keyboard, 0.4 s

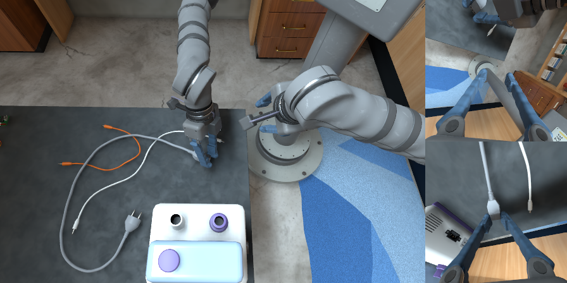R -5 676 282, 12 94 -31, 46 22 86, 21. L 135 556 345, -11 90 43, -18 -44 88, 46. Camera 719, 1 90 44, 100 -1 0

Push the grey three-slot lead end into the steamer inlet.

R> d1 r16 w42 k21 q11 j1 x21 L> a34 f11 w11 i9 j2
